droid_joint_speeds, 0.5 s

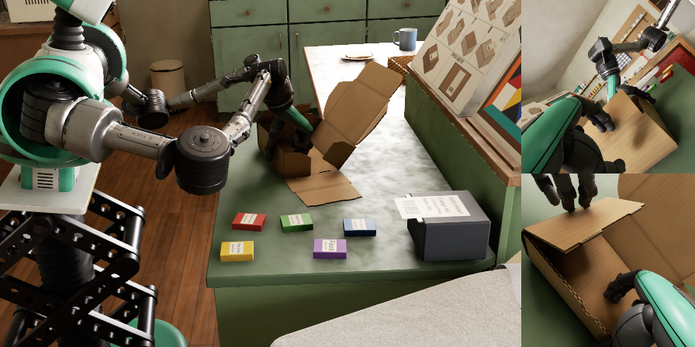R joints 83 26 -69 97 62 -88 40, 518 -9 26, -26 -10 -96, 87 41 -28, 62, tips 15 5 124, 23 82 124, 6 82 124, -10 40 65, -21 40 58. L joints 36 37 -8 94 114 -75 -72, 532 156 77, 22 -66 -72, -4 73 -69, 43, tips 15 -16 125, 23 -70 124, 6 -78 126, -10 -40 66, -22 -39 60. Torso joints 183. Base. Camera 335 -1266 567, 9 90 -42, 99 -12 -5

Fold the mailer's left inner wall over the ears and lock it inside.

[0.00, 0.00, 0.00, 0.00, 0.00, 0.00, 0.00, 0.31, 0.000, 0.000, 0.000, 0.000, 0.000, 0.000, 0.000, 0.000, 0.000, 0.000, 0.000, 0.000, 0.000, 0.000, 0.000, 0.04, -0.05, -0.06, 0.02, -0.05, 0.04, 0.04, 0.50, 0.000, 0.000, 0.000, 0.000, -0.007, 0.001, 0.000, 0.000, 0.000, 0.000, 0.000, 0.000, 0.000, 0.000, 0.000, 0.000, 0.000, 0.000, 0.000]
